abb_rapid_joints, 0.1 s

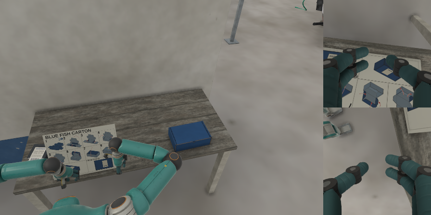R joints 63 70 -48 123 84 -95 82, 385 -243 141, 0 0 -100, 95 -31 0, 26, tips 0 -22 145, 12 21 146, -12 21 146. L joints 85 43 -68 123 72 -89 7, 385 30 152, 21 -9 -97, 0 100 -10, 26, tips 0 22 145, 12 -21 147, -12 -21 146. Torso joints 472. Base. Camera -282 -291 1236, 70 -20 -69, -26 -97 2
T_ROB_R: MoveAbsJ [63.3,70.0,-48.3,122.6,84.1,-95.0,82.4], vmax, fine, tool0;
T_ROB_R: g_MoveTo 25.8;
T_ROB_R: Set_thumb [0.0,-22.2,145.5];
T_ROB_R: Set_index [11.5,20.7,146.5];
T_ROB_R: Set_middle [-11.5,20.7,146.4];
T_ROB_L: MoveAbsJ [85.4,43.0,-67.7,122.9,71.6,-89.3,7.0], vmax, fine, tool0;
T_ROB_L: g_MoveTo 26.4;
T_ROB_L: Set_thumb [0.0,22.4,145.3];
T_ROB_L: Set_index [11.5,-21.0,146.7];
T_ROB_L: Set_middle [-11.5,-21.3,146.4];
Set_torso [471.8];
Set_base [0.0,0.0,0.0];

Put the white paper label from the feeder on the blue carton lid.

T_ROB_R: MoveAbsJ [63.2,70.0,-48.3,122.6,84.1,-94.9,82.3], vmax, fine, tool0;
T_ROB_R: g_MoveTo 26.1;
T_ROB_R: Set_thumb [0.0,-22.9,145.1];
T_ROB_R: Set_index [11.5,21.1,146.6];
T_ROB_R: Set_middle [-11.5,21.1,146.5];
T_ROB_L: MoveAbsJ [79.8,56.0,-62.5,131.6,68.1,-83.9,10.2], vmax, fine, tool0;
T_ROB_L: g_MoveTo 27.2;
T_ROB_L: Set_index [11.5,-21.6,146.3];
T_ROB_L: Set_middle [-11.5,-21.6,146.5];
Set_base [0.1,0.2,0.0];
